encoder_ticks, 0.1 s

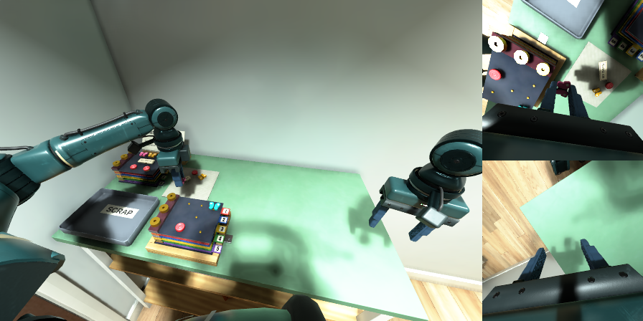R joints 100 55 -102 110 94 -84 64, 434 -240 938, 1 0 -100, 16 99 0, 68. L joints 67 61 -63 103 81 -99 -28, 448 320 925, -1 0 -100, 92 38 -1, 23. Torso joints 369. Base. Camera 112 24 1310, 76 22 -61, 28 -96 0
3189,2671,884,3300,3116,1089,2775,68,2815,2742,1332,3224,2974,916,1725,23,369,0,0,2048

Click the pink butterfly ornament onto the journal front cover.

3189,2671,884,3300,3116,1089,2775,68,2805,2729,1328,3317,2978,909,1716,11,369,0,0,2048
